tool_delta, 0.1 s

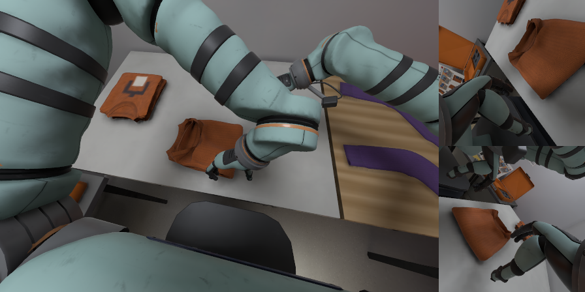R 92 339 278, -26 97 5, -97 -25 -7, 70, tips 13 -2 105, 18 81 105, 3 81 105. L 15 360 91, 15 96 -25, 97 -19 -14, 70, tips 13 2 104, 18 -81 105, 3 -81 105. Base. Head 12 52. Camera 1266, -4 90 43, 100 5 0

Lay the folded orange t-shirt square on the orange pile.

R499500499500500500499t500501500i500500500m500500500 L519491490522524509499t500500500i500501500m500501500 B500500500 E501499
